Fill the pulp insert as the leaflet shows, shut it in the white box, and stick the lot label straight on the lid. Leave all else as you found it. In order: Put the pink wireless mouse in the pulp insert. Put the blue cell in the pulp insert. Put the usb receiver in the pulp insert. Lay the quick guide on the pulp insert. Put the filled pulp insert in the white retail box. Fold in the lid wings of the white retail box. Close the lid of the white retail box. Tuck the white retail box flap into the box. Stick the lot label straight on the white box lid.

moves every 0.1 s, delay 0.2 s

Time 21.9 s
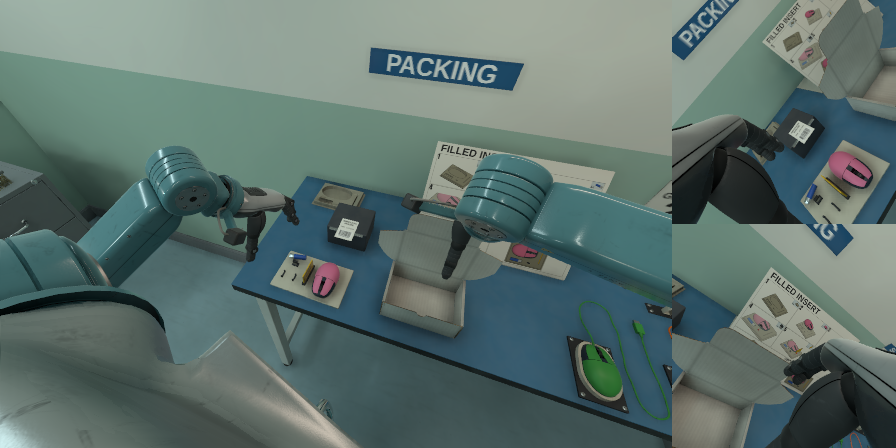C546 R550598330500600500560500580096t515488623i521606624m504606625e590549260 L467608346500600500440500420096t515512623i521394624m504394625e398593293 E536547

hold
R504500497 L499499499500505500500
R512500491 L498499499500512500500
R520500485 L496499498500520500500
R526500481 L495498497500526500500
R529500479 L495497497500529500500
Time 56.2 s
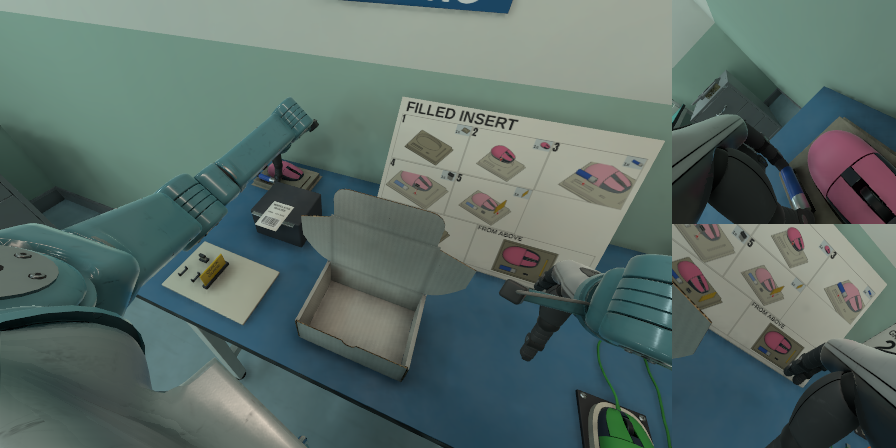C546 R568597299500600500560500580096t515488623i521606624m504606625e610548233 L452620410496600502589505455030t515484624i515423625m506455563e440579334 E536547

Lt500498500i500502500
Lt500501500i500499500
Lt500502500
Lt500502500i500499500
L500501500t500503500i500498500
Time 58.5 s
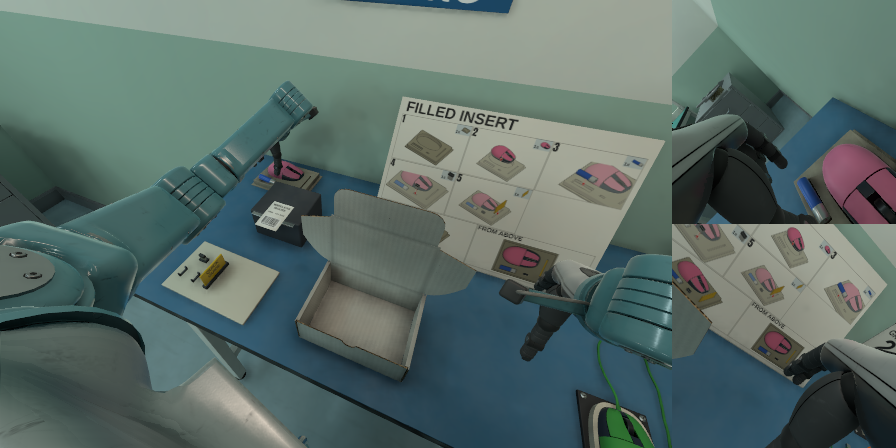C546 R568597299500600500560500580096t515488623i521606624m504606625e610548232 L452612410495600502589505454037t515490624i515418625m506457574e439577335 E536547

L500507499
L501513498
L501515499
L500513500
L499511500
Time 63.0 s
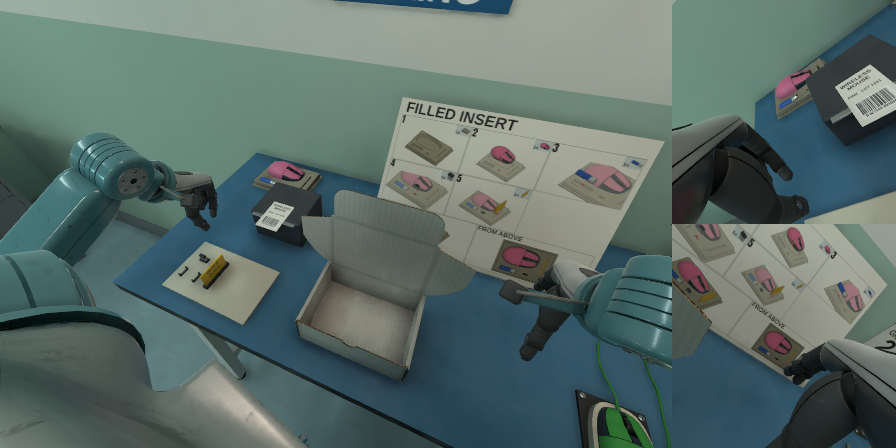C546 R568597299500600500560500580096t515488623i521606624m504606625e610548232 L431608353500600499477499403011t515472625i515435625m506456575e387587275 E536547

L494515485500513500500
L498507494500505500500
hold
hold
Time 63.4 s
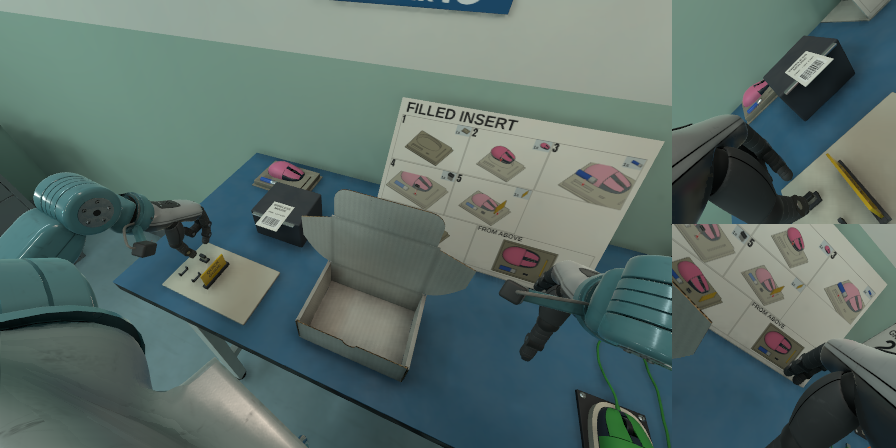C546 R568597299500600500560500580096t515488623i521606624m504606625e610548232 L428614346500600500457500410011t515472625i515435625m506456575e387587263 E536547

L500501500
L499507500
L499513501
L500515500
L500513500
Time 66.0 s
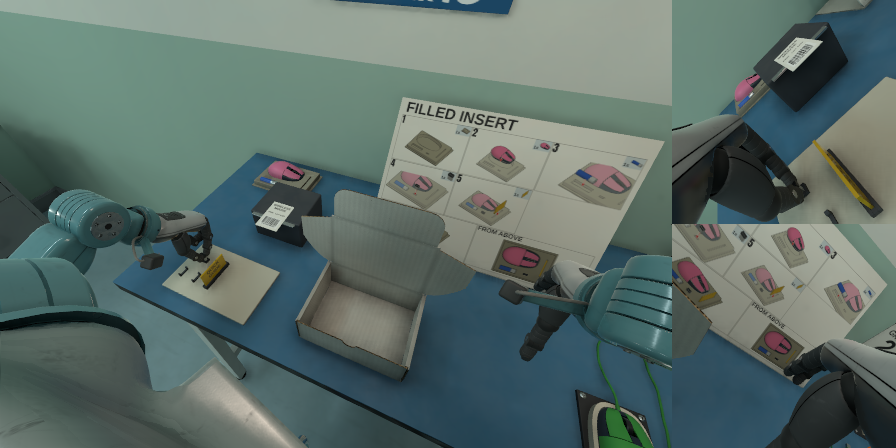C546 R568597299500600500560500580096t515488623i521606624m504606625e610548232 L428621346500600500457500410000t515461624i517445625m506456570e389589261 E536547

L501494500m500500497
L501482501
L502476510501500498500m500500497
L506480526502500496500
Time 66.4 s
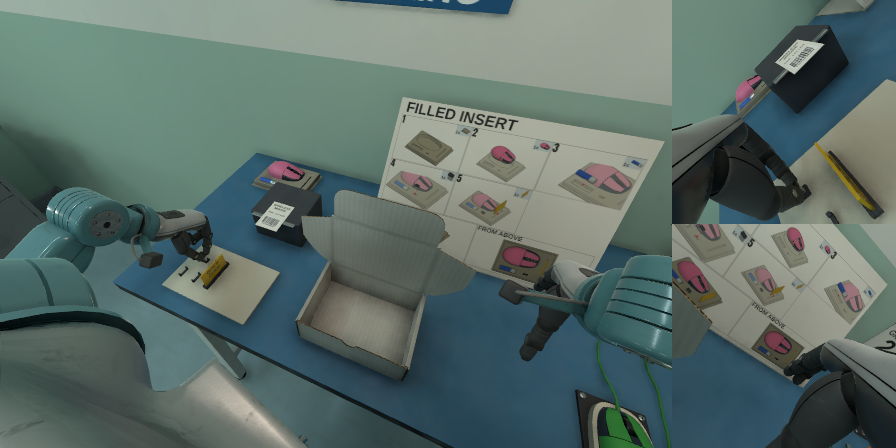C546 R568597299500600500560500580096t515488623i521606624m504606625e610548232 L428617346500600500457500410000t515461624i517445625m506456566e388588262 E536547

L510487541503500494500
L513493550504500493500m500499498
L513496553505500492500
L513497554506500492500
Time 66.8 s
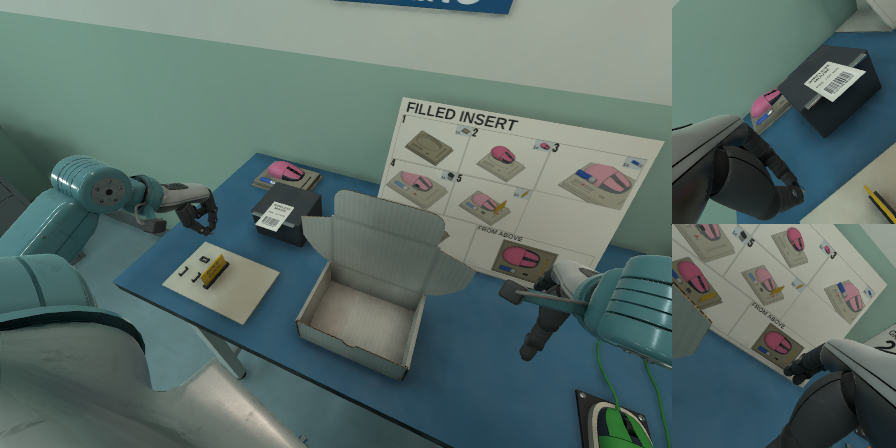C546 R568597299500600500560500580096t515488623i521606624m504606625e610548232 L431611359507600503458506410000t515461624i517445625m506456564e387587272 E536547

L513498554506499492500
L514498554506499492500
L517499552506499492500
L523502550506500491500
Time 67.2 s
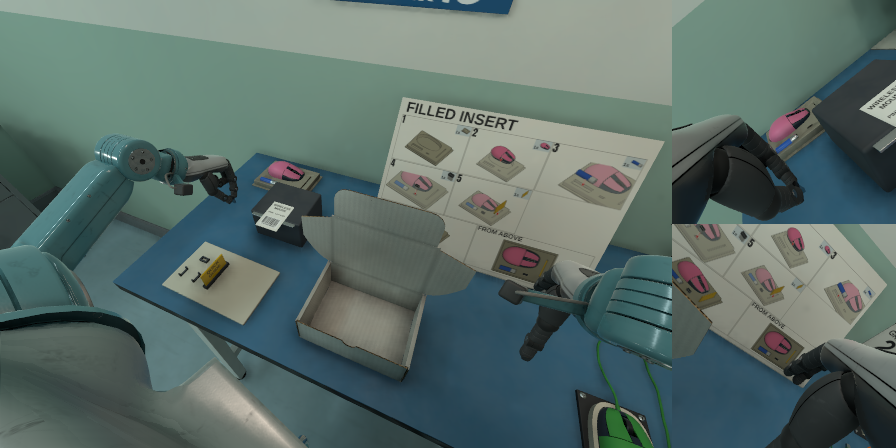C546 R568597299500600500560500580096t515488623i521606624m504606625e610548232 L438610382518598510459517410000t515461624i517445625m506455563e391587290 E536547

L532507540507500491500
L542513525507499491500
L544515512506499492500
L538513505504500493500
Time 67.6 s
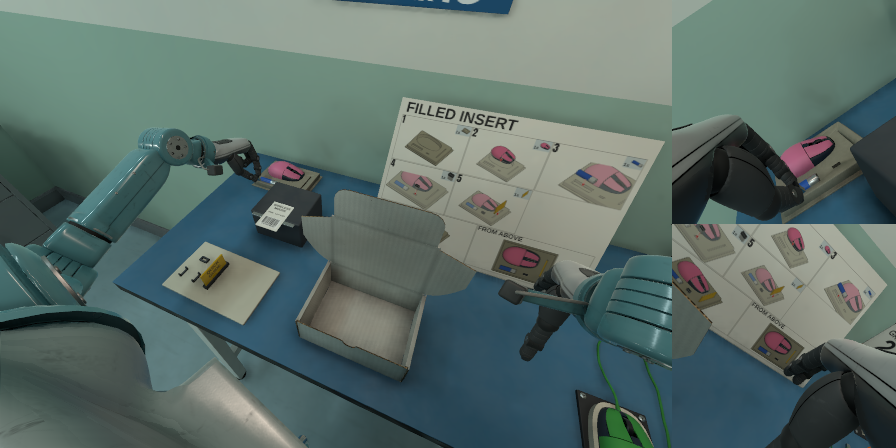C546 R568597299500600500560500580096t515488623i521606624m504606625e610548232 L450612401530594518462529412000t515461624i517445625m506455563e398586305 E536547

L525510501503500496500
L511505499
L503501499
L500500500500500499500
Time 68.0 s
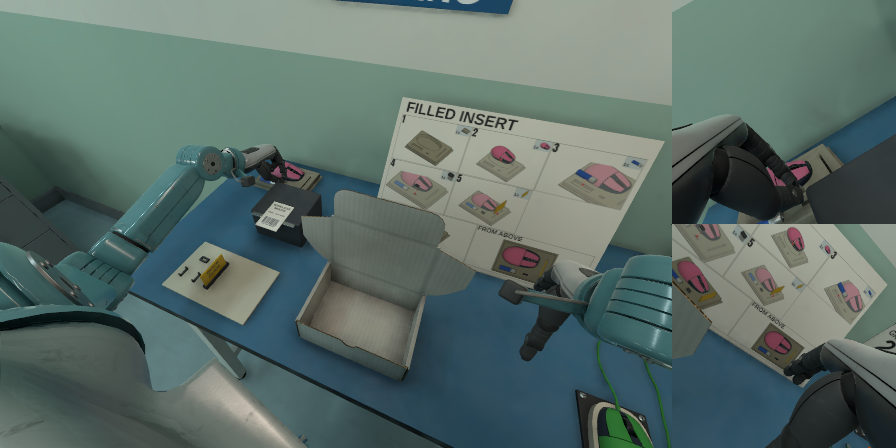C546 R568597299500600500560500580096t515488623i521606624m504606625e610548232 L463616404537590523465536413000t515461624i517445625m506455563e407593307 E536547

hold
Lt502489496i501509497
L500502500
L500504500
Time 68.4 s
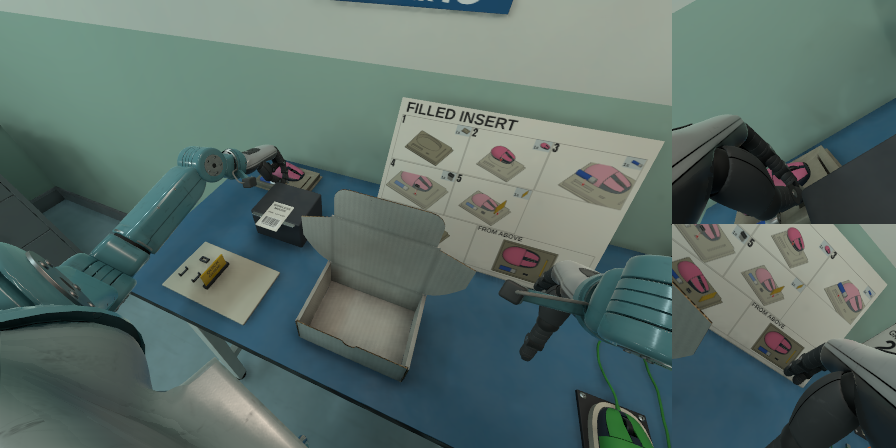C546 R568597299500600500560500580096t515488623i521606624m504606625e610548232 L463616404538590523466537413000t515461624i517445625m506455563e408594307 E536547

L500505499
L500504499
L500503499
L499503499
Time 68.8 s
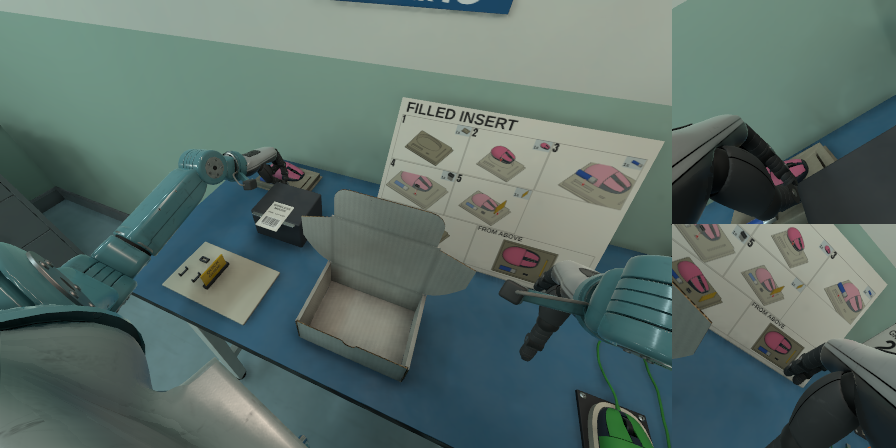C546 R568597299500600500560500580096t515488623i521606624m504606625e610548232 L463618403538590523466537413000t516460624i516444625m506455563e408594307 E536547

hold
L498501499
L498501498499500501500
L498500499497499504500
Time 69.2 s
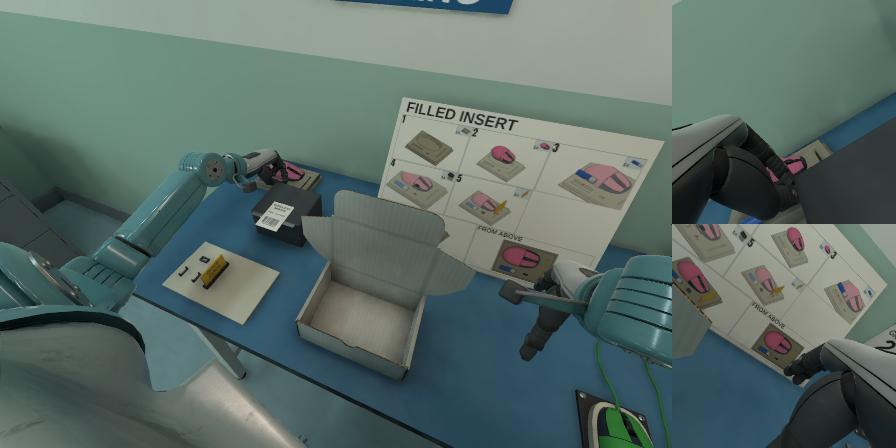C546 R568597299500600500560500580096t515488623i521606624m504606625e610548232 L463619403538590523466537413000t516460624i516444625m506455563e408594306 E536547

L500500501494499508500
L503500503492499511500
L504500503491498513500
L504500503491498514500
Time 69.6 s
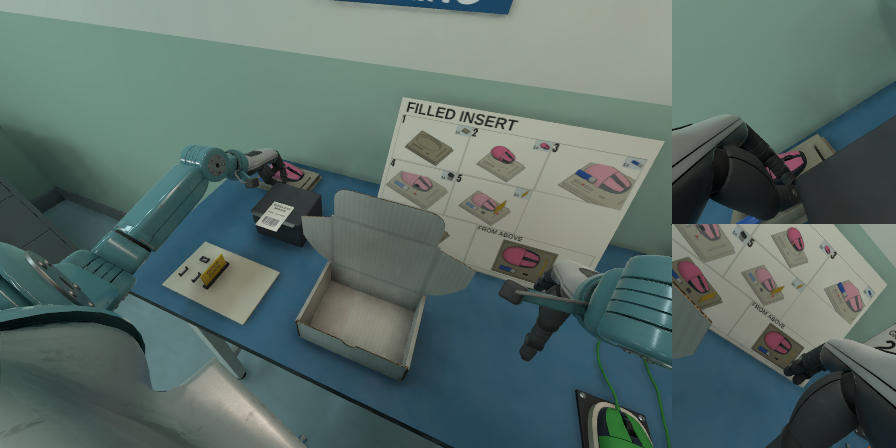C546 R568597299500600500560500580096t515488623i521606624m504606625e610548233 L463619403531594518464529411000t516460624i516444625m506455563e408593308 E536547

L505500503492498514500
L505500503493499514500
L504500502494499513500
L502500501
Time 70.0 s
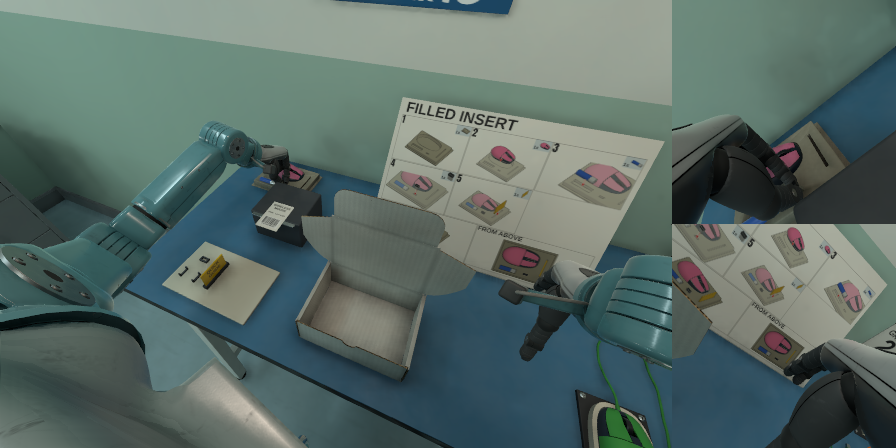C546 R568597299500600500560500580096t515488623i521606624m504606625e610548233 L464619404510599507463510408000t516460624i516444625m506455563e412588317 E536547

L501500501499500502500t502491497i502511496
hold
L501500500
hold
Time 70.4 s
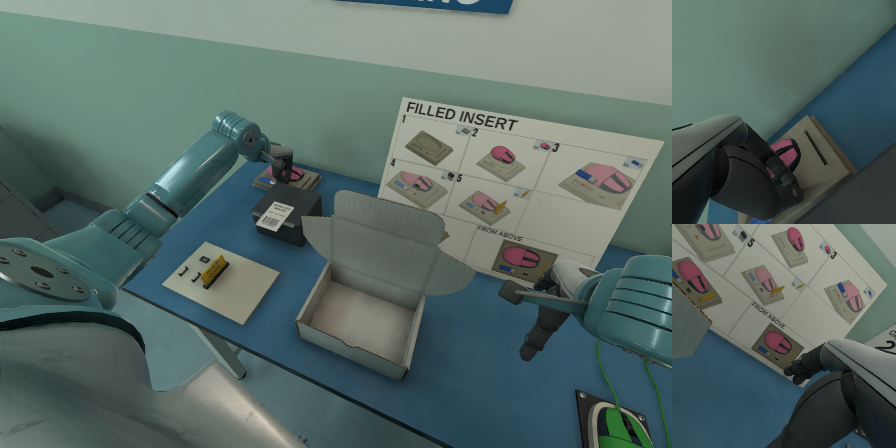C546 R568597299500600500560500580096t515488623i521606624m504606625e610548233 L464619404501600502463502407000t516461624i517444625m506455563e416586321 E536547

Li501510497
L500501500t500496499i500505499
L500502500t500501500i501500500
L500503500i500499500
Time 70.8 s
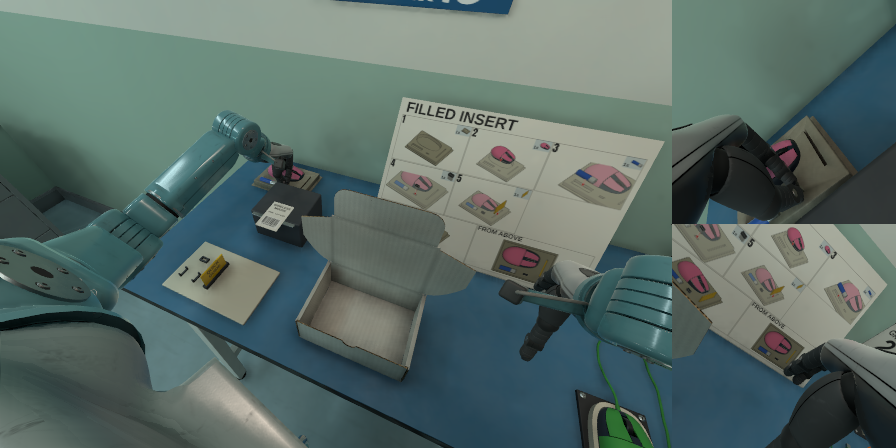C546 R568597299500600500560500580096t515488623i521606624m504606625e610548232 L464619404501600502463503407000t516461624i516444626m506455563e416586321 E536547

L500503500t500501500i500498500
Lt500502500i499498500
Lt501503500i500497500
L500499500t501504500i500496500
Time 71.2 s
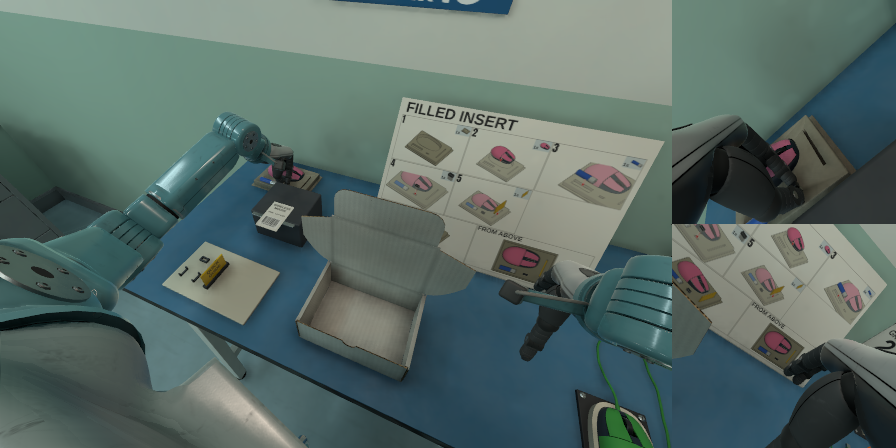C546 R568597299500600500560500580096t515488623i521606624m504606625e610548233 L464620404501600502463503407000t515463624i516443626m506455563e416586321 E536547

L500493500i500496499
L500486500t500503500m500500501
L500481500i499499500m500501505
L500482500t499501500m500501504
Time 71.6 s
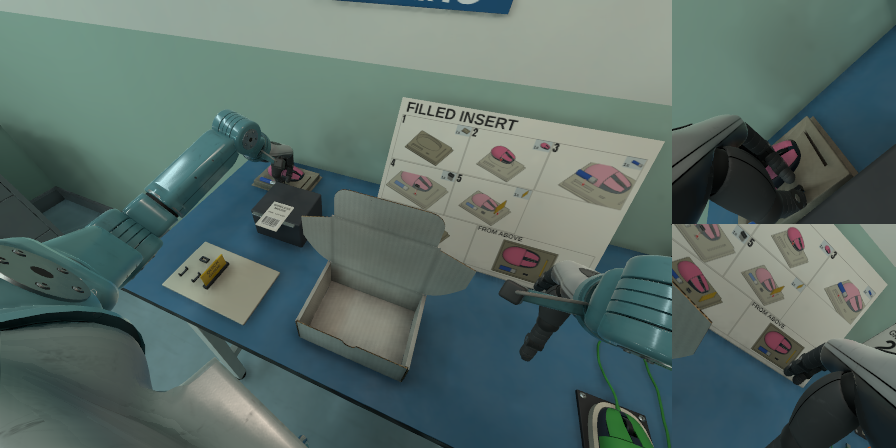C546 R568597299500600500560500580096t515488623i521606624m504606625e610548232 L464618404501600502463502407004t516466624i517439625m506455563e416586321 E536547

L500487501m500501507
L500492500
Lm500499504
Lm500500502
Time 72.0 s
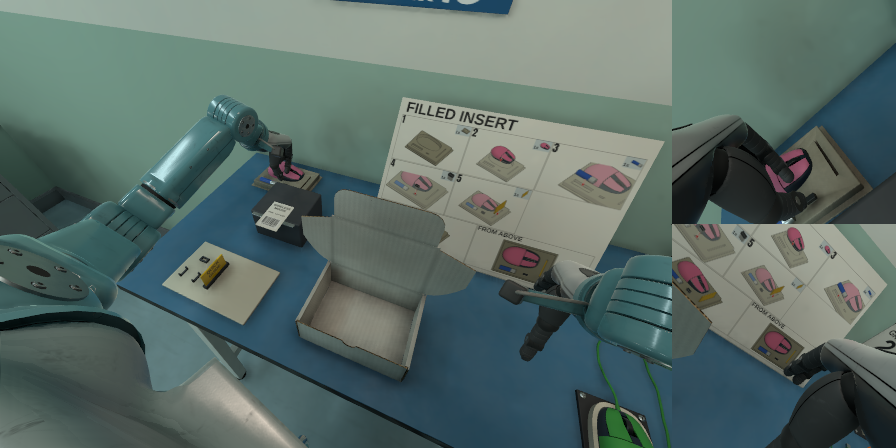C546 R568597299500600500560500580096t515488623i521606624m504606625e610548232 L464612404501600502463503407005t515467624i516438625m506457569e415583323 E536547

Lm500500502
Lt500502500i500499500m500500502
L493495504500504500500t500504500i500496500m500500502
L483487509500511500500
L477480504500518500500
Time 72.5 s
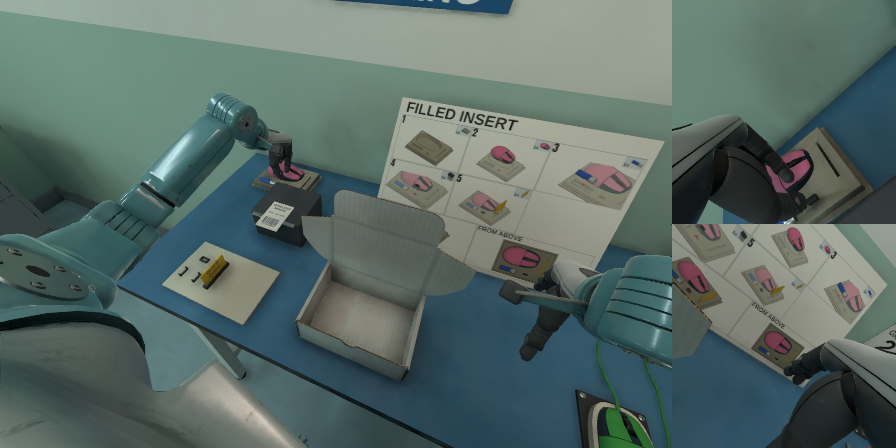C546 R568597299500600500560500580096t515488623i521606624m504606625e610548232 L464611404501600502463503407006t515468624i516438625m506456573e415583323 E536547

L475478490500525500500
L479480472500528501500
L485483458500528501500e472493482
L490486449499527500500e475500478
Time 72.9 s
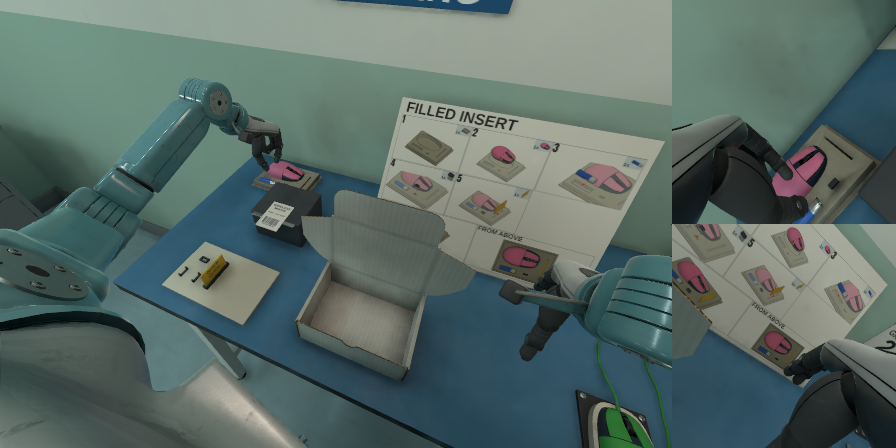C546 R568597299500600500560500580096t515488623i521606624m504606625e610548232 L456604404502600502441502420011t515471624i516435625m506456574e409577324 E536547

L493488446498526500500e480504478
L494490446498526501500
L494490445499526501500
L492493445499526501500
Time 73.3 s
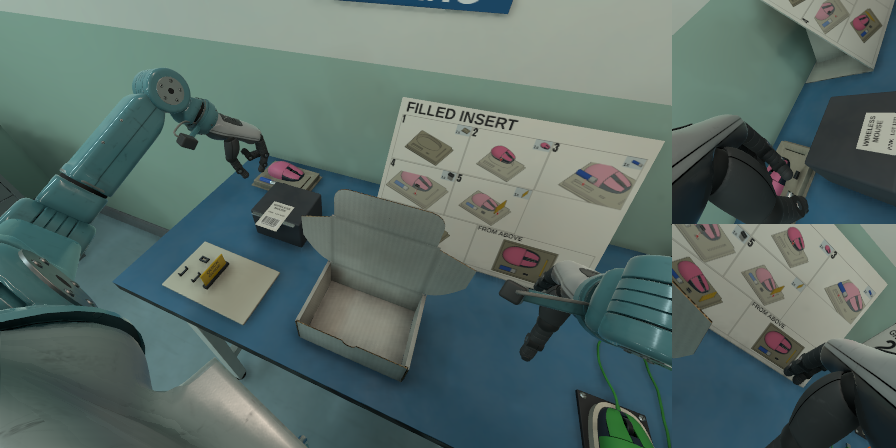C546 R568597299500600500560500580096t515488623i521606624m504606625e610548232 L451597384502600502414503449011t515471624i516434625m506456574e398576315 E536547

L491498445498527501500
L489507447498528501500
L486516451498528501500e487503474
L484526456498528501500e481495471
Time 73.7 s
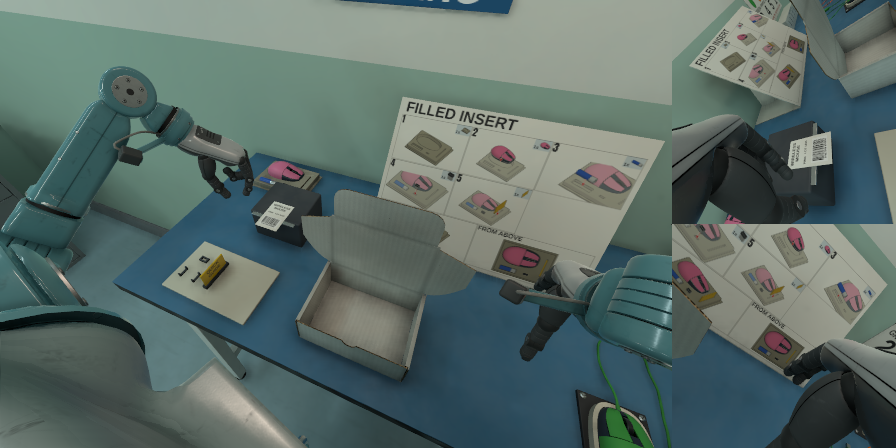C546 R568597299500600500560500580096t515488623i521606624m504606625e610548232 L447594361501600502401501486011t515471624i516434625m506456574e394580306 E536547

L483534461499526501500e481492472
L485534468499522501500e486494477
L488527476499517501500
L492517485499511501500
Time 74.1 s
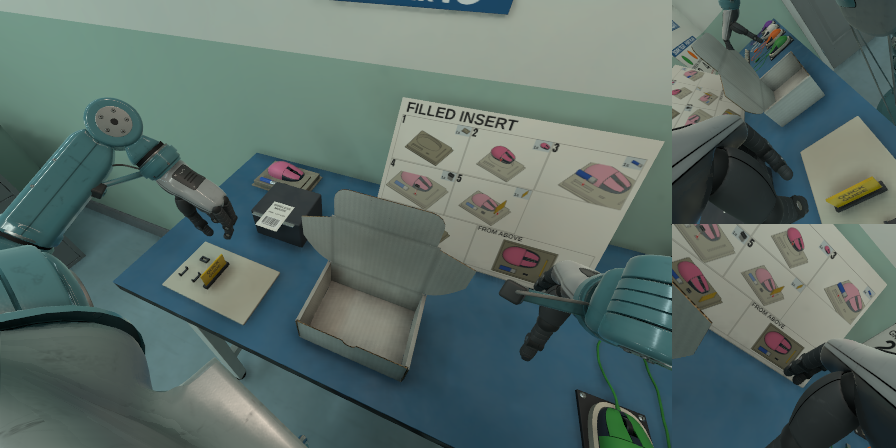C546 R568597299500600500560500580096t515488623i521606624m504606625e610548233 L441604342501600501403500526011t515471624i516434625m506456574e387580294 E536547

hold
hold
L500500500500500500500
hold
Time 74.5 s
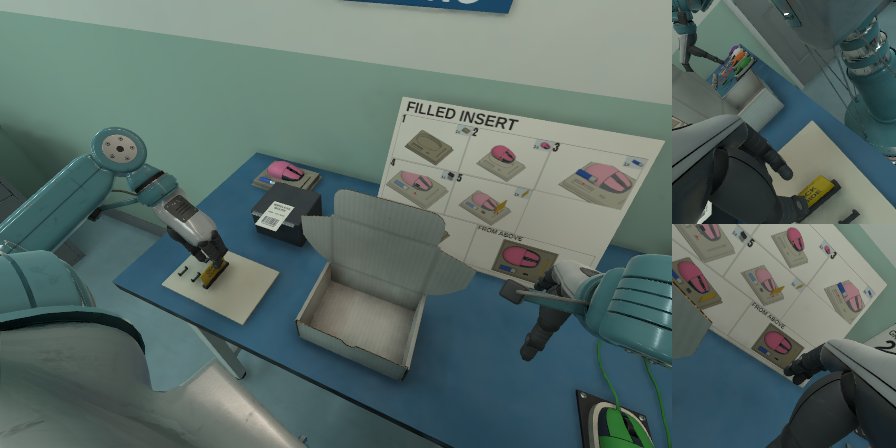C546 R568597299500600500560500580096t515488623i521606624m504606625e610548232 L437612335500600500409500542011t515471624i516434625m506456574e385580289 E536547

hold
L500505500
L500511500
L500514500
L500514500
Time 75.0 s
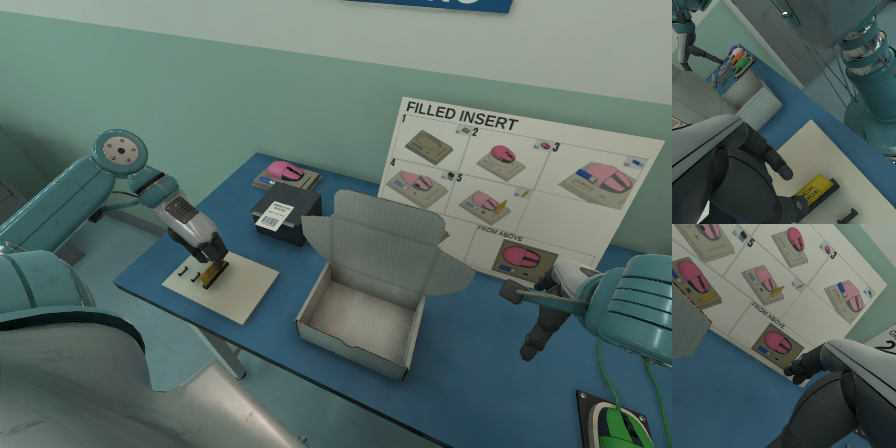C546 R568597299500600500560500580096t515488623i521606624m504606625e610548232 L437613335500600500409500542011t515471624i516434625m506456574e385580289 E536547

L500511500
hold
hold
hold
